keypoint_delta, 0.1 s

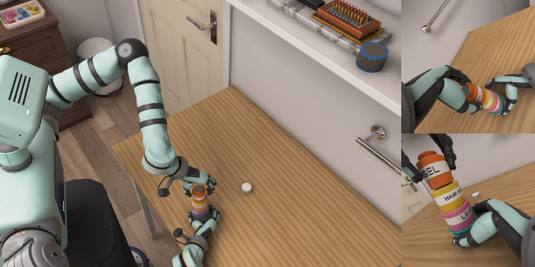R -46 1042 570, -33 37 87, 93 0 36, 52, tips 14 8 105, 18 72 105, 4 73 105. L -44 925 568, -1 100 -1, -99 -1 -14, 45, tips 13 -10 105, 17 -68 105, 3 -68 105. Base. Camera 1062, -3 76 65, 100 4 0

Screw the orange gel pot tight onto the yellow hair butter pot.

R500502499514501506487501495t500532493i499478497m500488499 L500499500508501472495501530t500500500i500500500m500500500
